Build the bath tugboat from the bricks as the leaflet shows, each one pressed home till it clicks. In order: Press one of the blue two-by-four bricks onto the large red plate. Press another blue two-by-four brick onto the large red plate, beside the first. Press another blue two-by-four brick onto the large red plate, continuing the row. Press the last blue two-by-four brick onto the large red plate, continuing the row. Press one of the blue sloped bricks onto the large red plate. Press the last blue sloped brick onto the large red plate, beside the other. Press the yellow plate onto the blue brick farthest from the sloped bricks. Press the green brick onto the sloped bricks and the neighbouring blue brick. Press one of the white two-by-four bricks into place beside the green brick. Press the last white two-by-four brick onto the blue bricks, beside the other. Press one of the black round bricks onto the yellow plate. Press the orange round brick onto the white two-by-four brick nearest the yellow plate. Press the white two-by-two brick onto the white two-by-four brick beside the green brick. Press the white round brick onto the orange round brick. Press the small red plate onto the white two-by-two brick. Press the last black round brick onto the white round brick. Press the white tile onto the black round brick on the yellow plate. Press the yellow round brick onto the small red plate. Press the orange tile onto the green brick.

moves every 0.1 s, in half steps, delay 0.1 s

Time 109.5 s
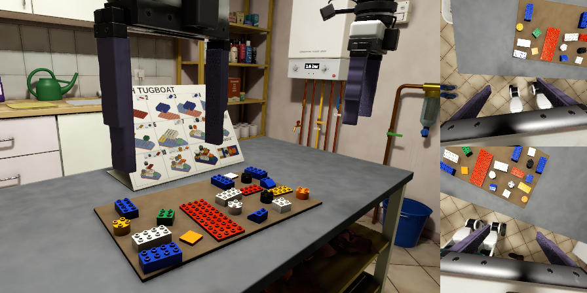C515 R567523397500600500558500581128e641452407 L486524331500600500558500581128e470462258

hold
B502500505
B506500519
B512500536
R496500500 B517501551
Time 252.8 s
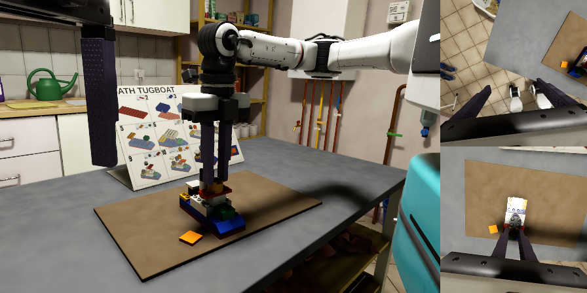C515 R496556388500600500579500561025e557493431 L465525304500600500530500596128e473462229

hold
R500496500
R499482498
R497466495500498500510e496480500
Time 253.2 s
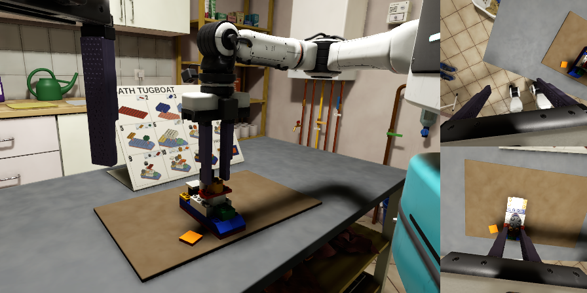C515 R496555388500600500579500561034e557493431 L465524304500600500530500595128e473462229

R489462481500490500500
R479470464500478500500
R469494446500468500500
R464518438500464500500
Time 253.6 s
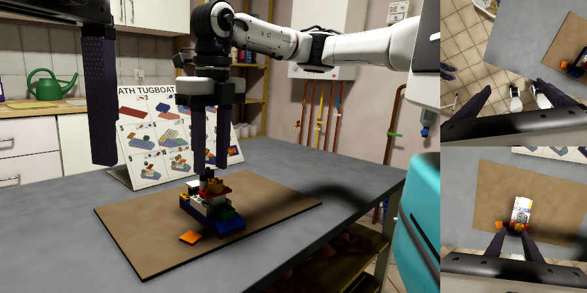C515 R493548382500600500572500569044e553489429 L465524304500600500530500595128e473462229

R467544443500466500500
R474564455500474500500
R484574472498484501500
R492578486499492503500
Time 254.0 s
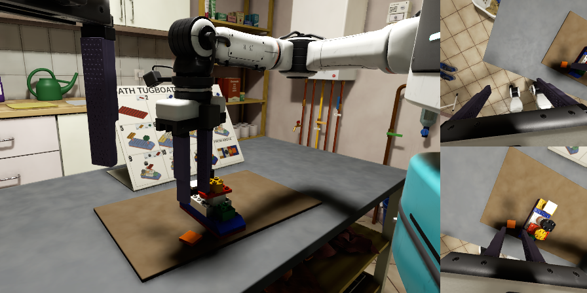C515 R486559371501600500555499584044e541493423 L465524304500600500530500595128e473462229

R497572495
R499562498
R498540501500500500500
R500518500
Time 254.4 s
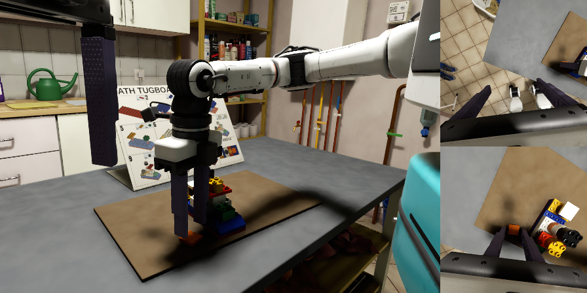C515 R486573370500600500553500585044e540500422 L465524304500600500530500595128e473462229

R500504500
hold
hold
R500510500
R500520500
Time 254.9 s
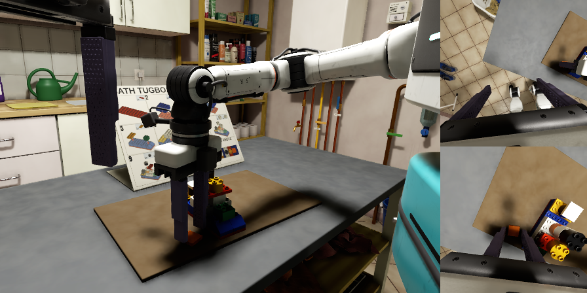C515 R485574370500600500553500585044e540501422 L465524304500600500530500595128e473462229

R500518500
R500508500
R500502500
hold
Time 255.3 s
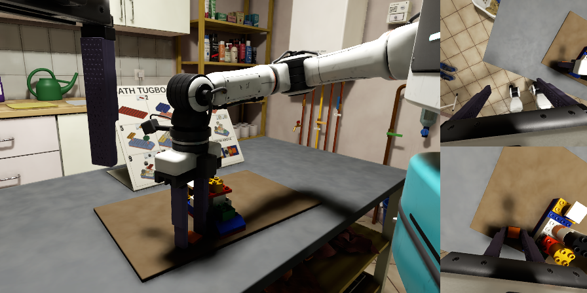C515 R485578370500600500553500585044e540502421 L465524304500600500530500595128e473462229

hold
R500500500500500500460
R500500500500500500460
R500500500500500500460
hold
R498500501500500500460
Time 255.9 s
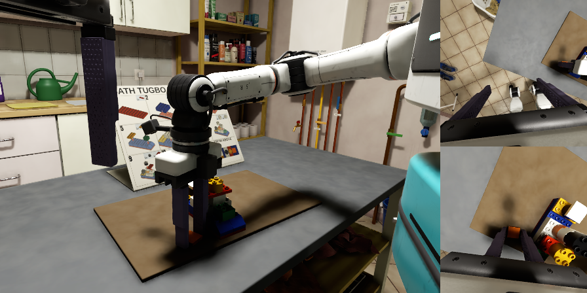C515 R486578370500600500553500585031e540502421 L465524304500600500530500595128e473462229

hold
R500490500
R500472500
R500448500
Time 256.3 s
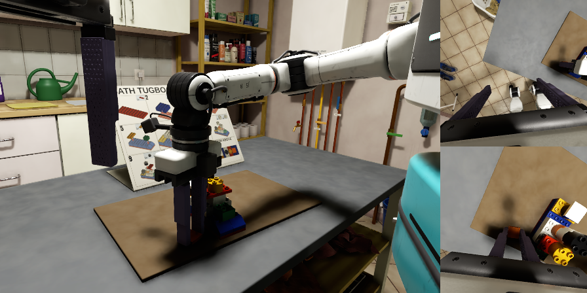C515 R485576370500600500553500585031e540502421 L465524304500600500530500595128e473462229

R502426499
R507412505500504500500e505456509
R520408514500512500500
R535420521499522498500
